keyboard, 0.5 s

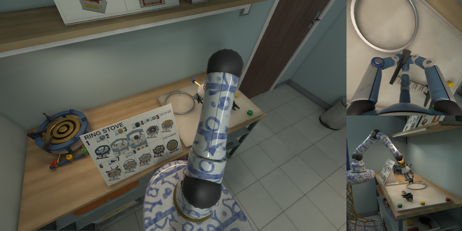R 164 684 684, -19 89 41, 91 0 43, 3, tips 0 -12 146, 6 6 143, -5 6 144. Base. Camera 1600, 0 79 61, 100 0 0

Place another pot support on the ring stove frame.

> a115 r15 w10 z2
